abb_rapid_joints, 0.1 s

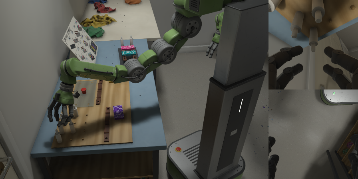R joints 24 -38 61 95 105 165 -9, 337 -310 23, 0 0 -100, 0 100 0, 126, tips 18 -74 147, 18 74 147, -18 74 147, -18 -74 147. L joints 83 44 10 60 131 105 86, 88 881 122, -23 47 -85, -90 -44 0, 36, tips 18 26 147, 18 -26 146, -18 -26 147, -18 27 147. Torso joints 669. Base. Camera -830 936 887, 73 -35 -58, -47 -88 -5
T_ROB_R: MoveAbsJ [24.0,-37.8,60.6,95.5,104.8,165.0,-9.1], vmax, fine, tool0;
T_ROB_R: g_MoveTo 126.1;
T_ROB_R: Set_thumb [18.4,-73.8,146.7];
T_ROB_R: Set_index [18.4,73.6,146.7];
T_ROB_R: Set_middle [-18.4,73.6,146.7];
T_ROB_R: Set_ring [-18.4,-73.6,146.7];
T_ROB_L: MoveAbsJ [83.4,43.8,10.4,60.2,130.6,104.9,86.3], vmax, fine, tool0;
T_ROB_L: g_MoveTo 35.9;
T_ROB_L: Set_thumb [18.1,26.0,146.6];
T_ROB_L: Set_index [18.4,-25.8,146.2];
T_ROB_L: Set_middle [-18.4,-26.4,146.8];
T_ROB_L: Set_ring [-18.4,26.7,146.9];
Set_torso [669.0];
Set_base [0.0,0.0,0.0];

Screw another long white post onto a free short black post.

T_ROB_L: MoveAbsJ [83.8,45.1,8.6,58.2,132.3,101.5,88.2], vmax, fine, tool0;
T_ROB_L: g_MoveTo 36.1;
T_ROB_L: Set_thumb [18.1,26.1,146.5];
T_ROB_L: Set_index [18.4,-26.6,146.3];
T_ROB_L: Set_middle [-18.4,-26.2,146.8];
T_ROB_L: Set_ring [-18.4,26.2,146.5];
Set_base [-0.1,-0.1,0.0];
